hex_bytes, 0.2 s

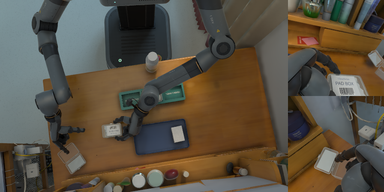R -295 1355 28, 71 64 -31, -63 35 -69, 70, tips 17 -12 122, 29 105 124, 6 44 75, -13 40 66. L -115 1403 72, -78 61 -12, -22 -9 97, 33, tips 16 -11 124, 26 -77 125, 6 -44 65, -13 -41 58. Base. Camera 1449, 0 99 16, 100 0 0

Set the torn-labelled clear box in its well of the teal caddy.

80080080080080080044C80080080080080080080080080080080080097C8376DC800800800CE48008008008008008008007F37ED800800800800800800
